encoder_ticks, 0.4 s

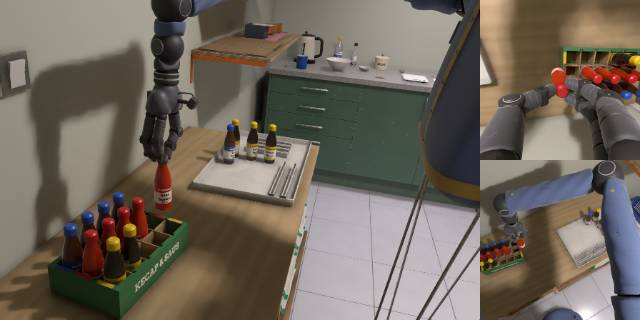R joints 97 23 -109 99 -69 4 82, 759 -20 241, 0 7 -100, 11 99 7, 13, tips 0 -18 176, 15 18 178, -15 18 177. Torso joints 921. Base. Camera 288 879 663, 26 -88 -39, -95 -31 7
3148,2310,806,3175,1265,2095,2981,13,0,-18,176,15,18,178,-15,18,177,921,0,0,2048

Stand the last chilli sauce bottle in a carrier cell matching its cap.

3144,2256,814,3137,1269,2104,2984,0,0,8,163,15,-4,169,-15,-1,169,921,0,0,2048
